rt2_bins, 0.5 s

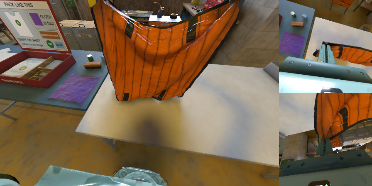R 579 -200 444, 58 -2 -82, 2 100 -1, 4. L 583 184 444, 56 -1 -83, 0 -100 1, 4. Base. Head 8 50. Camera 186 11 468, 64 9 -77, 14 -99 0

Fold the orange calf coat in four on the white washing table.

0 127 128 138 128 128 128 255 127 129 138 128 127 128 255 128 128 128 128 128
